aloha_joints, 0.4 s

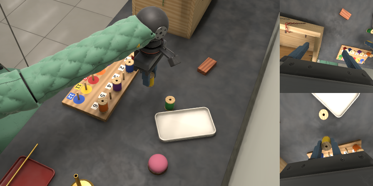R joints 79 23 -77 82 79 -97 62, 880 -14 88, -1 0 -100, -7 -100 0, 29. L joints 76 39 -54 90 77 -116 44, 859 274 250, 0 0 -100, 0 -100 0, 110. Torso joints 533. Camera 1139 -622 833, -27 57 -78, 90 43 0
[1.323, 0.689, -0.951, 1.575, 1.351, -2.018, 0.775, 1.00, 1.381, 0.395, -1.352, 1.438, 1.373, -1.686, 1.085, 0.26, 0.533]

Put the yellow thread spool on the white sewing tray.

[1.324, 0.689, -0.950, 1.575, 1.352, -2.019, 0.776, 1.00, 1.403, 0.381, -1.344, 1.253, 1.361, -1.668, 1.105, 0.18, 0.533]
